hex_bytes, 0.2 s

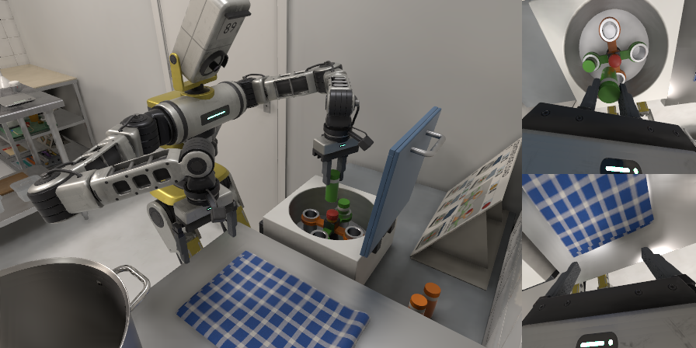R -126 497 556, 0 100 0, -75 0 -66, 110. L 179 474 776, 0 100 2, -89 1 -45, 33. Base. Camera 714, -1 51 86, 100 3 0

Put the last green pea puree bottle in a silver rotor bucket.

80080080080080080000095D9EF8B17E881E863FFF800800800
